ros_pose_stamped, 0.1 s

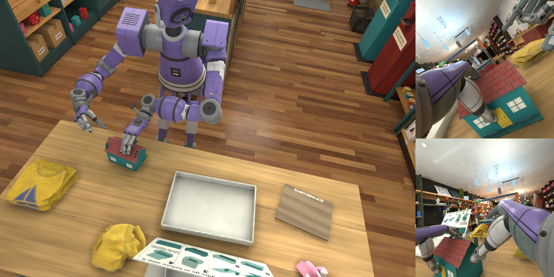R 463 -252 144, 43 80 -42, 76 -8 64, 67, tips 16 -9 124, 15 103 125, 6 43 74, -10 40 66. L 488 -113 78, 53 -10 -84, -82 17 -54, 87, tips 15 5 124, 21 -96 127, 4 -99 126, -13 -98 122. Base. Camera 1157 269 1042, -64 -3 -77, -15 99 8
right_pose: {position: {x: 0.4634, y: -0.2523, z: 0.1440}, orientation: {x: -0.504, y: -0.675, z: -0.533, w: 0.077}}
right_gripper: {position: 0.0669}
right_thumb: {thumb_x: 0.0159, thumb_y: -0.0089, thumb_z: 0.1241}
right_index: {index_x: 0.0153, index_y: 0.1027, index_z: 0.1247}
right_middle: {middle_x: 0.0063, middle_y: 0.0433, middle_z: 0.0741}
right_ring: {ring_x: -0.0097, ring_y: 0.0401, ring_z: 0.0663}
left_pose: {position: {x: 0.4876, y: -0.1126, z: 0.0777}, orientation: {x: -0.607, y: 0.743, z: -0.218, w: 0.181}}
left_gripper: {position: 0.0875}
left_thumb: {thumb_x: 0.0145, thumb_y: 0.0049, thumb_z: 0.1239}
left_index: {index_x: 0.0205, index_y: -0.0965, index_z: 0.1269}
left_middle: {middle_x: 0.0039, middle_y: -0.0988, middle_z: 0.1257}
left_ring: {ring_x: -0.0128, ring_y: -0.0982, ring_z: 0.1218}
base: {forward: 0.0000, left: 0.0000, turn_left: 0.000}

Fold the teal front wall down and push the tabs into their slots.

right_pose: {position: {x: 0.4636, y: -0.2613, z: 0.1573}, orientation: {x: -0.504, y: -0.675, z: -0.533, w: 0.077}}
right_gripper: {position: 0.0700}
right_thumb: {thumb_x: 0.0153, thumb_y: -0.0120, thumb_z: 0.1226}
right_index: {index_x: 0.0155, index_y: 0.1054, index_z: 0.1243}
right_middle: {middle_x: 0.0063, middle_y: 0.0440, middle_z: 0.0747}
right_ring: {ring_x: -0.0097, ring_y: 0.0401, ring_z: 0.0664}
left_pose: {position: {x: 0.4862, y: -0.1031, z: 0.1063}, orientation: {x: -0.616, y: 0.755, z: -0.173, w: 0.144}}
left_gripper: {position: 0.0929}
left_thumb: {thumb_x: 0.0150, thumb_y: 0.0097, thumb_z: 0.1234}
left_index: {index_x: 0.0206, index_y: -0.1022, index_z: 0.1254}
left_middle: {middle_x: 0.0039, middle_y: -0.1038, middle_z: 0.1257}
left_ring: {ring_x: -0.0128, ring_y: -0.1033, ring_z: 0.1218}
base: {forward: 0.0000, left: 0.0001, turn_left: 0.000}
